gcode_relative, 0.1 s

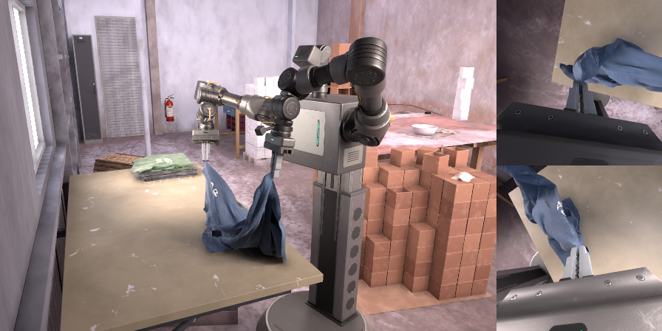R 409 -282 1060, 34 46 -82, 80 -60 0, 3. L 450 179 1111, 17 -1 -99, -24 -97 -3, 4. Base. Camera 1244 1033 1467, -60 -75 -27, -78 63 0

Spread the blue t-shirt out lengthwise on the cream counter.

T1 G91 G1 X-0.8 Y-1.9 Z-0.1 A0.0 B0.0 C0.0 S5.3
T2 G91 G1 X0.0 Y0.0 Z0.0 A0.0 B0.0 C0.0 S0.7
